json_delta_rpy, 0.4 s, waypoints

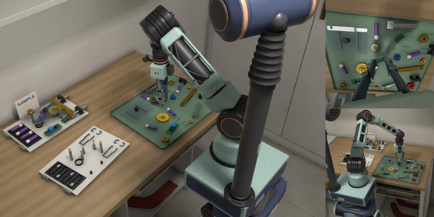R 485 -183 54, -7 -2 -100, 32 -95 0, 31. Base. Camera -357 794 1068, 50 -58 -64, -75 -66 0

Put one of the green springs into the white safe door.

{"arm": {"position": {"x": -6.2, "y": 66.8, "z": 50.1}, "rotation": {"roll": 0.0, "pitch": -0.3, "yaw": -2.4}, "grip": 0.16}, "base": {"forward": -0.2, "left": 0.0, "turn_left": 0.0}}
